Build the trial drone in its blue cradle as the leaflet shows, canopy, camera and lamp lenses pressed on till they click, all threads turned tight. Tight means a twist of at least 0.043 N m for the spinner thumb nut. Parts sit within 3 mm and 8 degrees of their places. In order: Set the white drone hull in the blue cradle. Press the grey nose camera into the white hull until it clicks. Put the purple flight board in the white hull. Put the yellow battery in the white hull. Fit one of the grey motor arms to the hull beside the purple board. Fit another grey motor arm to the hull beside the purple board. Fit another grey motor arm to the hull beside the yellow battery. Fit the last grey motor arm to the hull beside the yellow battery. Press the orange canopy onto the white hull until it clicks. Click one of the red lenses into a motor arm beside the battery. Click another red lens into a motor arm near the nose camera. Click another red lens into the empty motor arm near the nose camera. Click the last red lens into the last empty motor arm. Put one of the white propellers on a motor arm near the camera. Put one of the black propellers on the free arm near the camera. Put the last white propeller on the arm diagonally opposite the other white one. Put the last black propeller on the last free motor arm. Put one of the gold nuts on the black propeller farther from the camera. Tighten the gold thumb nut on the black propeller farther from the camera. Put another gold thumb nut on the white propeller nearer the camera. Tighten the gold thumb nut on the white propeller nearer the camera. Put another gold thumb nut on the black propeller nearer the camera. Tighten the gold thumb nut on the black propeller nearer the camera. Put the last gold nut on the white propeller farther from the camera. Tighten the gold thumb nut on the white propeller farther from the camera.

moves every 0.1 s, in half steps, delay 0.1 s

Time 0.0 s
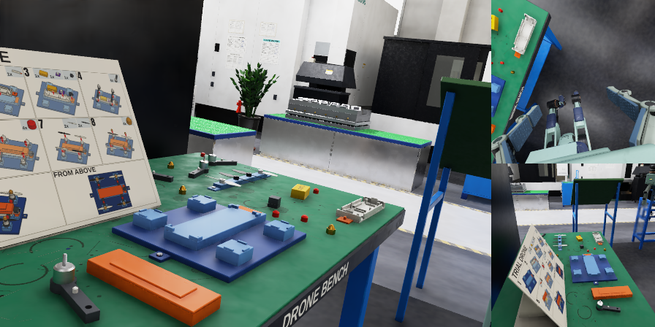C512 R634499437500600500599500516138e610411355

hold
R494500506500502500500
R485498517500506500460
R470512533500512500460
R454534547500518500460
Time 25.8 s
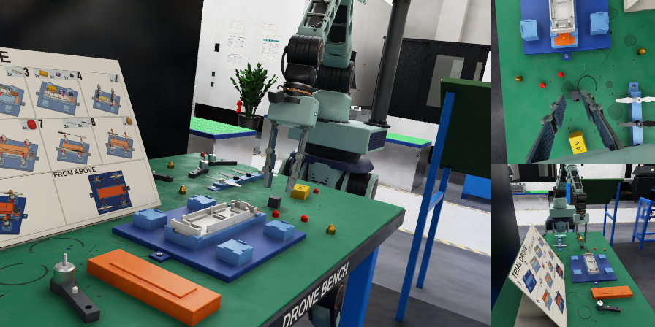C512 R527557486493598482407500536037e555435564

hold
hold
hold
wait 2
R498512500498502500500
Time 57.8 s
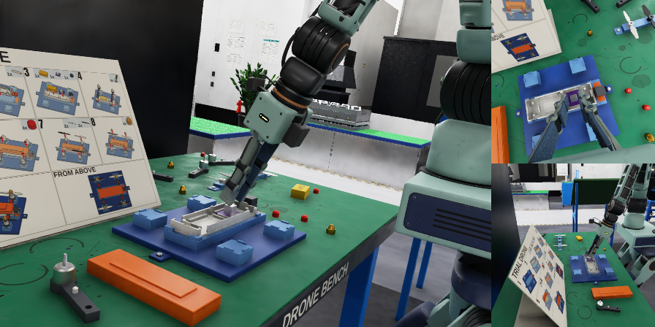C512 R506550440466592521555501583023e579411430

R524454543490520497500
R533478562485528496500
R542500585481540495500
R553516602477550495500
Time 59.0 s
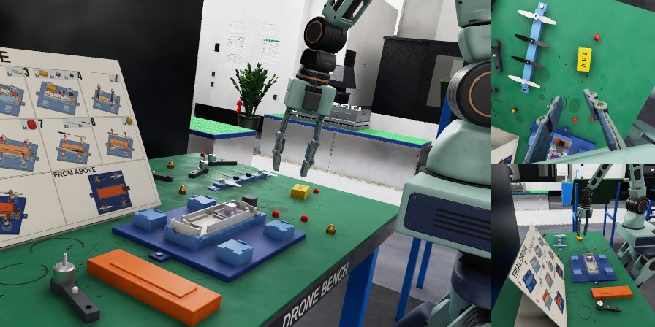C512 R538550500493600503599507491050e573414454

R536526570495534491500
R525528547499524492500
R511526523501514496500
R503520508
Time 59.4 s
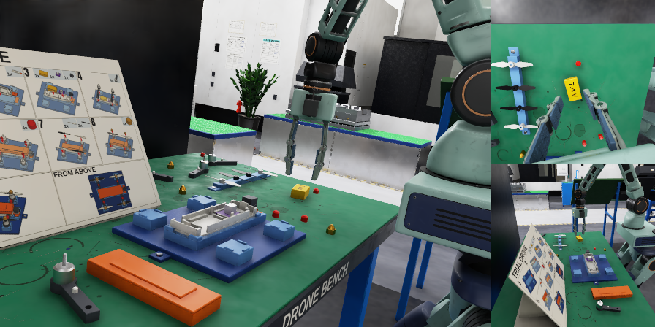C512 R545556514500600499595500467050e565419462

hold
hold
hold
hold
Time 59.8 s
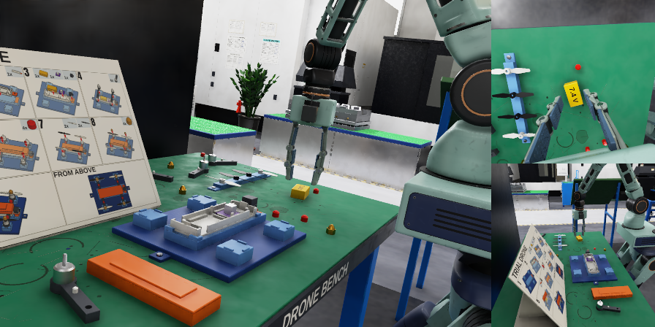C512 R545558514500600500594500467050e564420463

hold
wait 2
R502516500
R502530498500498500500
R502528500
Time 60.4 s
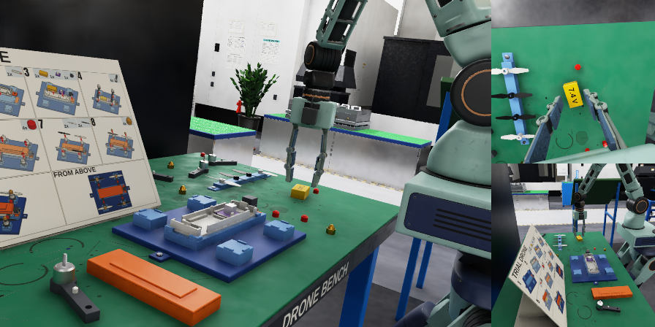C512 R545561514500600500595500467050e563421465

R500518500
R500508500
hold
hold
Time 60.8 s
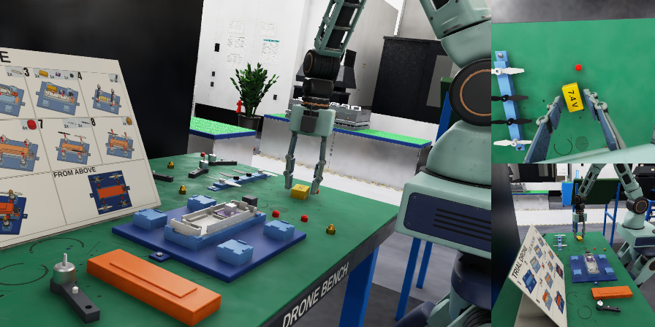C512 R546564514500600500595500468050e562422466

R500500500500500500476
hold
hold
hold
hold
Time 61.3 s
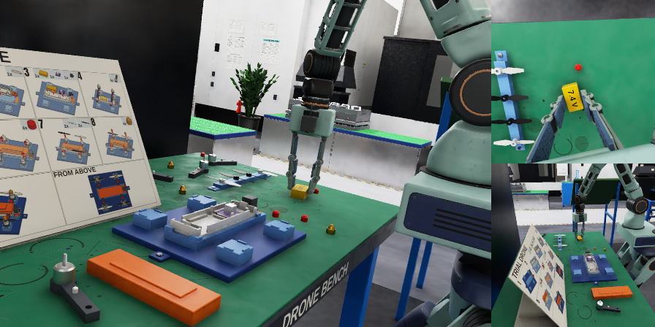C512 R546564514500600500595500468033e562422466

hold
R500500500500500500492
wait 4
R498478498500498500500
R497458494500494500500
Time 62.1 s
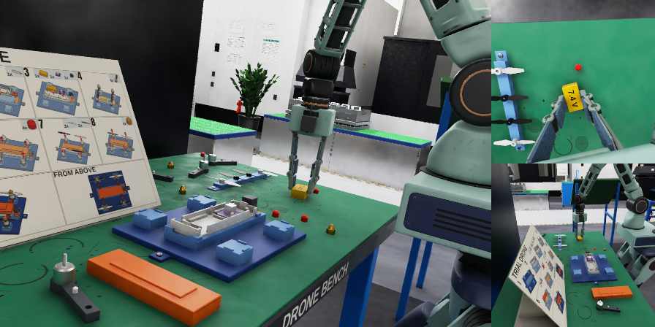C512 R546563514500600500595500468033e562421465

R492452485500484500500
R484460472500472500500
R474472455500458500500
R467484440498444500500
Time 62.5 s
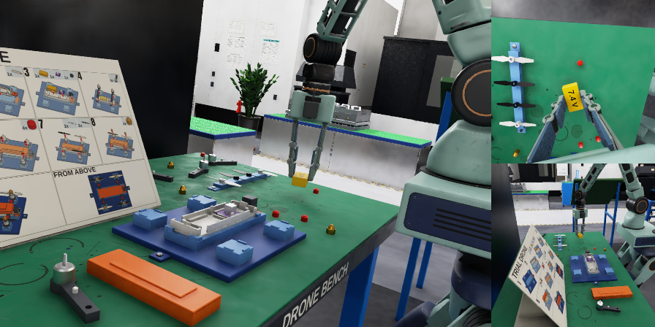C512 R543554509500600501599500484033e569416458

R460490433500436500500
R458492429500432500500
R459490427500432500500
R460490429498432500500
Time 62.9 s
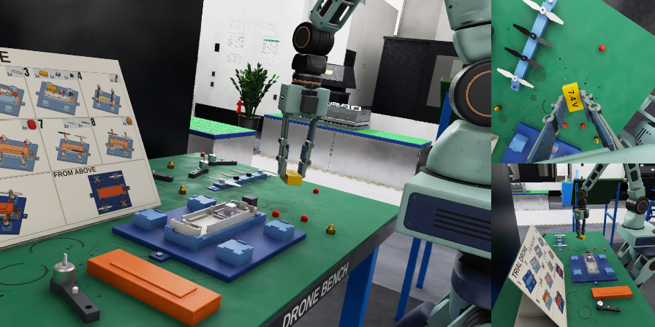C512 R534552494500600501594500533033e572414452

R460490429498432500500
R457492427498432500500
R457490427500430500500
R457490427500430500500
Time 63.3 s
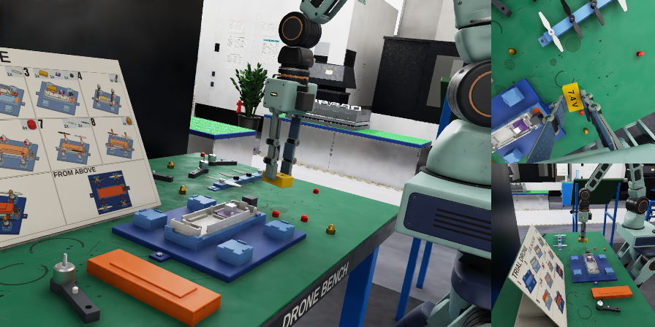C512 R525550478500600500565500576033e573413448

R459490427498432500500
R459490427498432500500
R457490427500430500500
R458492429500432500500
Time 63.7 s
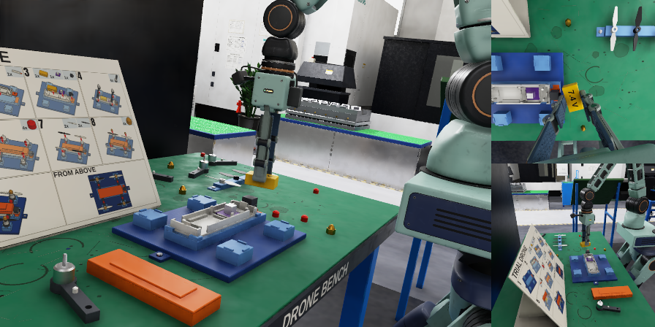C512 R515547462500600501516499599033e572413445

R459492427498432500500
R460490429498432500500
R460490429498432500500
R457490427500432500500
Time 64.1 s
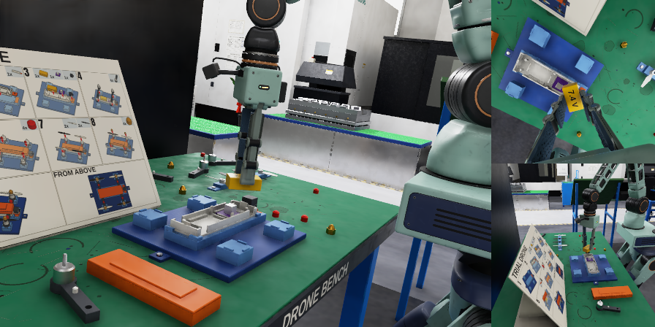C512 R506545446500600501464499593033e568415442

R460492433500436500500
R465494438498442502500
R473504451498452502500
R479516463498464500500
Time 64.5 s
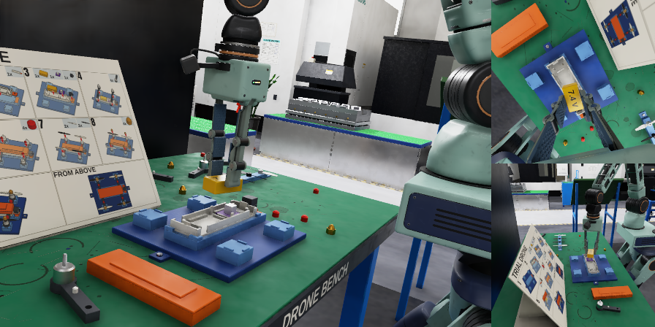C512 R498544432500600501425499566033e563417441

R485532476500478500500
R492542485500488500500
R497536492500494502500
R500524498
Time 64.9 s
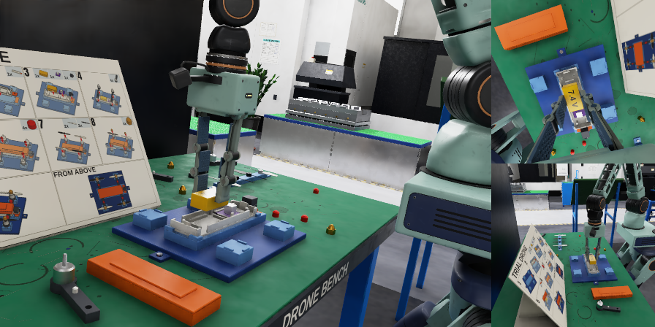C512 R495551427500600501416499554033e556421440

R500512502
hold
hold
hold
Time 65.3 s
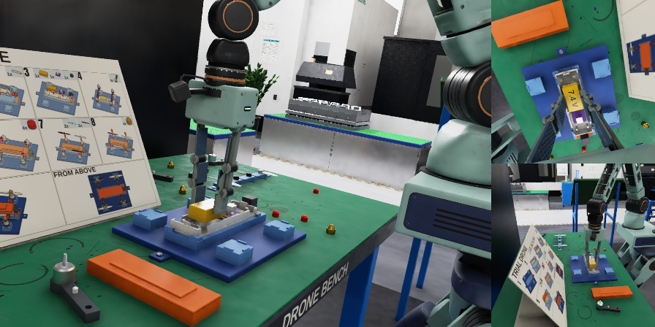C512 R495554427499600501416499554033e555421440

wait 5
R502502500
R502506502
R502508502
R500506502
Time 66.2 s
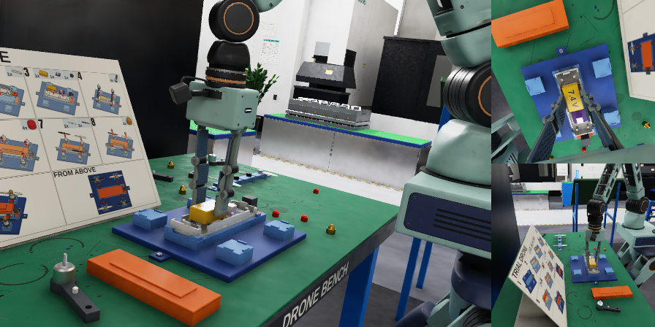C512 R495555427499600501416499554033e555422440

R500506500
R500508500
R500508500
hold
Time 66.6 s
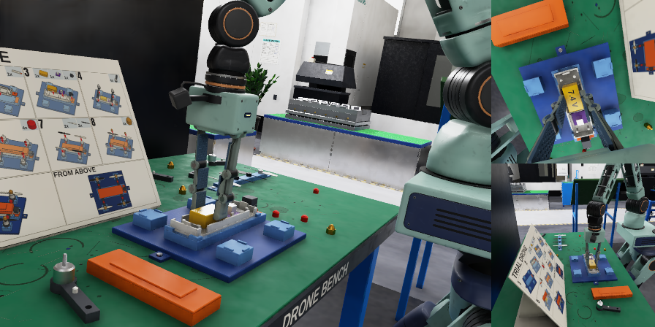C512 R495557428499600501416499554033e553422440

hold
R500502500500500498510
R500500500500500498509
R500500500
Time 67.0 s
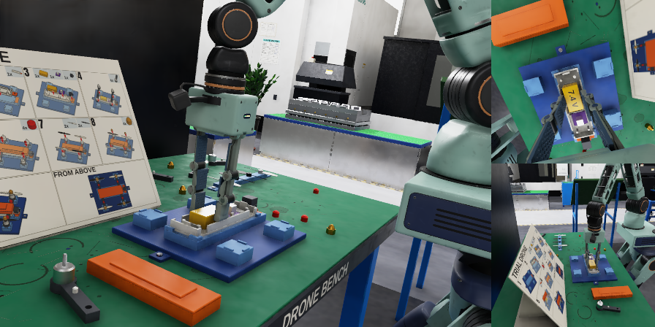C512 R495557428500600501416500554042e553422440

hold
R500498500
R500484500
R501470504500502500500
R501470518500512502500
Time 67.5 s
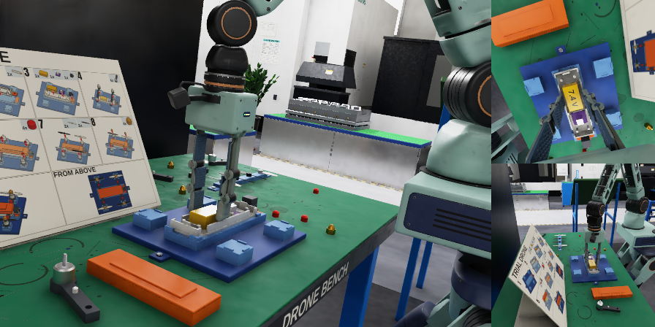C512 R495554428500600501416500554042e555421440

R499478536500526500489
R498488559500542500500
R499496579500556500500
R501502593500564500500
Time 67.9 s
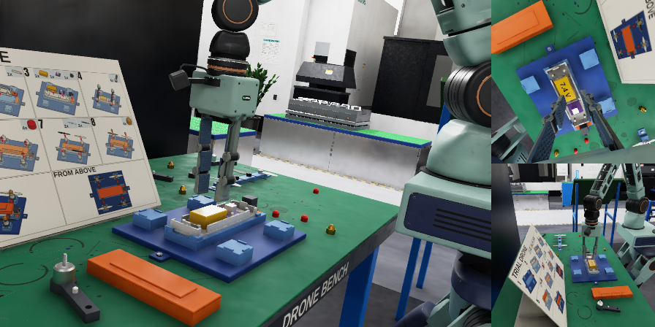C512 R495550438500600501432499573031e558419443

R499502595500568500500
R498502599500570500500
R500504599500570500500
R499504597500568500500
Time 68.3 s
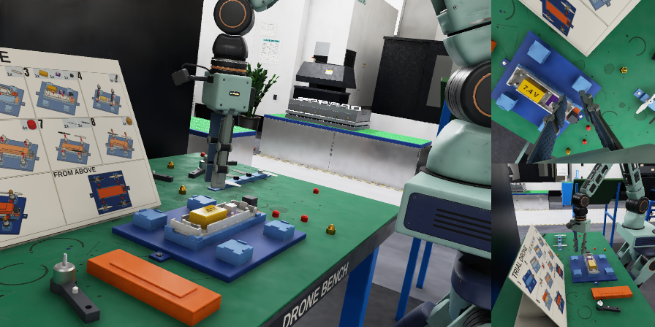C512 R495551459500600500477500597031e557420448

R499502597500568500500
R499502597502570500500
R499502597502568500500e480516517
R498502597500568500500e476518519
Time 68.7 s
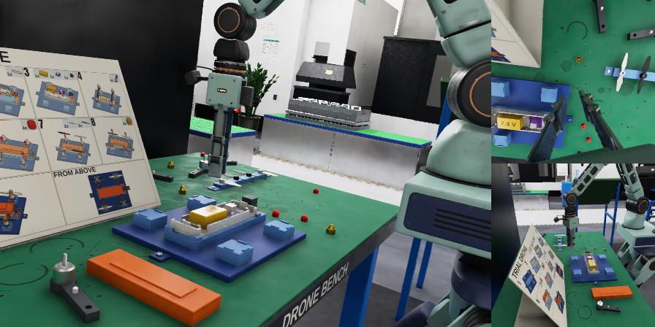C512 R495551481500600500531500595031e554423453

R498502597500568500500
R499504597502568500500
R499504597502568500500
R499502597502570500500
